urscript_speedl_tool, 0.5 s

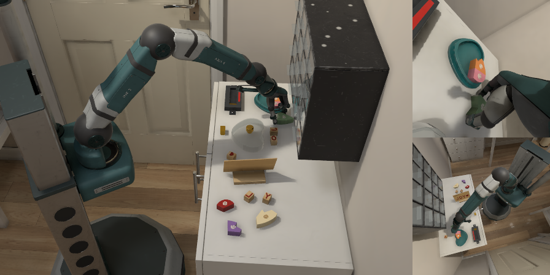R 245 1037 1166, 21 93 -31, 65 10 75, 31, tips 16 10 124, 15 68 125, 6 44 72. Base. Camera 1855, -2 70 71, 100 2 0

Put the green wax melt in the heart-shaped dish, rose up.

speedl(in_tool([-0.001, 0.009, 0.000, 0.15, 0.54, 0.62]), a=5)
rq_move(184)
set_thumb([0.000, 0.000, 0.000])
set_index([0.000, 0.000, 0.000])
set_middle([0.000, 0.000, 0.000])
set_base([0.000, 0.000, 0.000])
